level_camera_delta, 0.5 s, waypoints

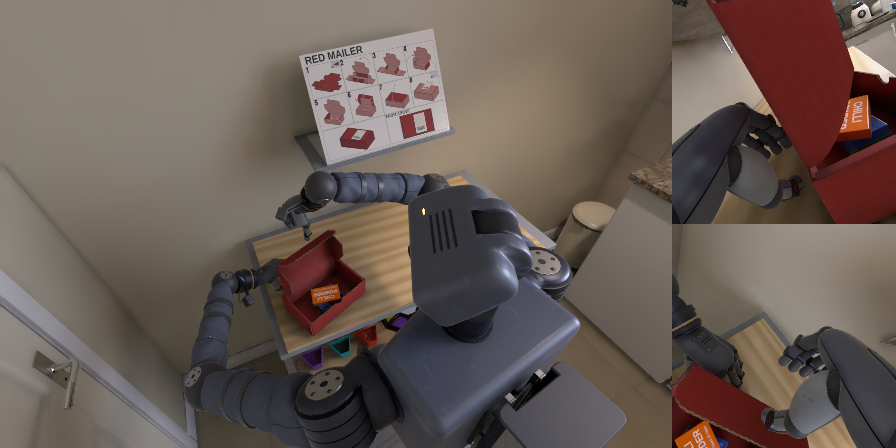R -149 671 694, 0 100 1, -68 -1 74, 54, tips 15 13 124, 21 81 126, 4 81 125, -13 82 122, -28 84 109. L -189 884 677, 52 84 14, -65 50 -58, 34, tips 15 -23 124, 21 -71 125, 4 -71 125, -13 -72 122, -28 -74 109. Base. Camera 940, -5 69 73, 100 7 0

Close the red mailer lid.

R524544471468499470500t500500500i500499500m500500500r500500500l500500500 L505503493500500500501t500500500i500500500m500500500r500500500l500500500 B500500500
